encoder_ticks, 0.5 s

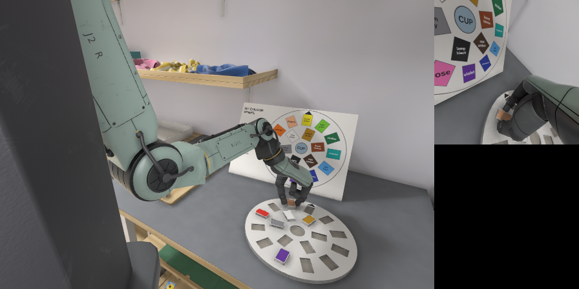R joints 50 9 82 -33 -72 63, 347 -462 31, 0 0 -100, -30 -95 0, 12, tips 19 35 149, 21 76 151, 8 54 76, -13 51 68. Torso joints 775. Base. Camera -204 -163 484, 91 -10 -40, -11 -99 0
2614,2152,2976,1678,1231,2761,12,19,35,149,21,76,151,8,54,76,-13,51,68,775,0,0,2048

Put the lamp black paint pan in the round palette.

2597,2146,3035,1681,1177,2747,20,20,30,149,20,84,150,8,53,85,-13,50,76,775,0,0,2048
